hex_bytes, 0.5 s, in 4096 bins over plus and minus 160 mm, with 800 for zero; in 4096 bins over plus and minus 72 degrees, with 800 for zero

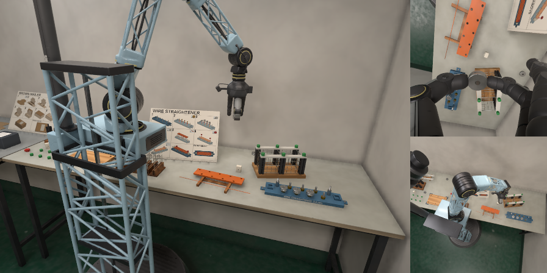R 154 338 1131, 0 100 0, 6 0 100, 28, tips 0 -29 157, 30 94 176, 0 23 159, -30 95 176. Base. Camera 653, 1 36 93, 100 -2 0

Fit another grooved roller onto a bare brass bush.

29156A8528017FD85DEA0800800800800800800800800800800800800800800800
